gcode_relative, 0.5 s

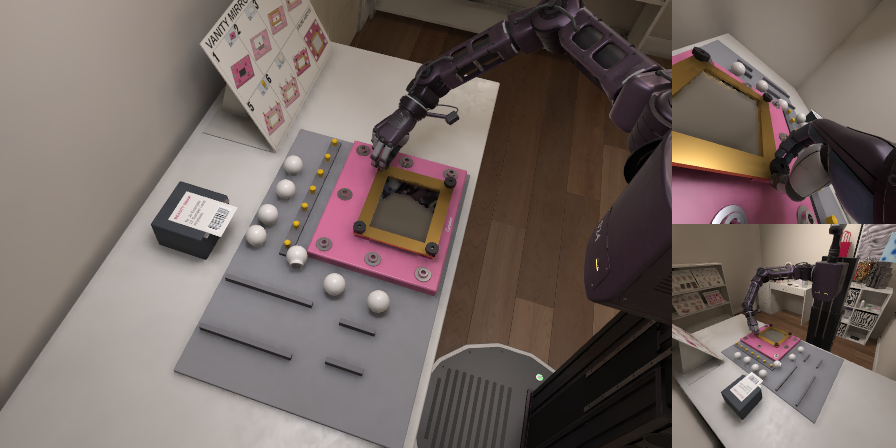R 486 -273 64, 11 23 -97, 45 86 25, 18, tips 11 25 103, 20 55 105, 5 57 105, -8 34 51, -17 33 46. Base. Camera 374 517 943, 15 -55 -82, -95 -32 4

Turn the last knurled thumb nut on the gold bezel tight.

G91 G1 X-0.2 Y1.2 Z0.2 A0.2 B-0.4 C-17.5 S1.5
M100 (thumb) 1.7 0.6 -1.1
M100 (middle) -0.1 -0.4 -1.2
M100 (ring) 0.1 0.8 -1.7
M100 (little) -0.5 1.1 -2.3
